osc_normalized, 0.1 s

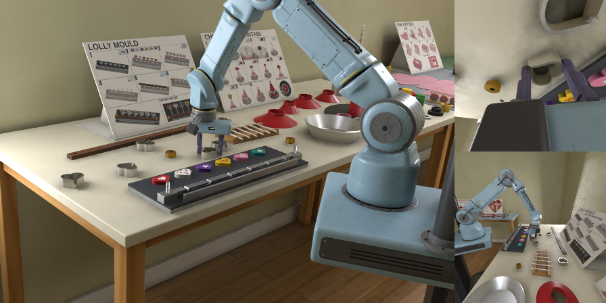R 538 -187 800, 0 1 -100, -98 -21 0, 46. Base. Camera 145 1149 1303, 22 -91 -34, -96 -26 7

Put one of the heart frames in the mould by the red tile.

[0.000, 0.002, 0.028, 0.000, 0.000, 0.000, -0.06, 0.000, 0.000, 0.000]
